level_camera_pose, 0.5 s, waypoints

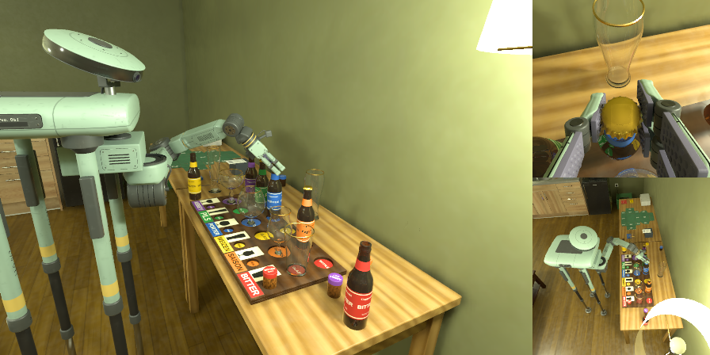R 53 364 1183, 70 70 12, 19 -2 -98, 29. Base. Camera 602, 1 33 95, 100 -2 0
R513591546570570512519498402029 B500500500

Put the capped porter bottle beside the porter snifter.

R513592546570570512519498402018 B499500500
